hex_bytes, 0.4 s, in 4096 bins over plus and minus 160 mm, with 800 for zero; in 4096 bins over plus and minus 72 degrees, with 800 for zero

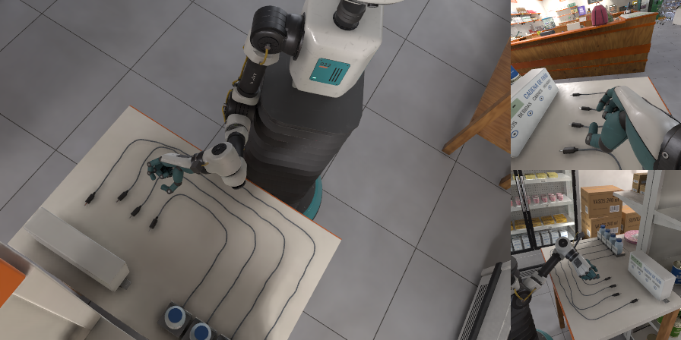R -77 1304 484, -49 69 -54, -74 0 68, 14, tips 17 27 107, 17 67 107, 6 44 74, -10 40 66, -21 39 60. Base. Camera 1399, 14 91 38, 99 -16 0

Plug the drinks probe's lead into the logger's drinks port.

83E7538DC8107E07E8DC8800800800800800800800800800800800800800800800800800800
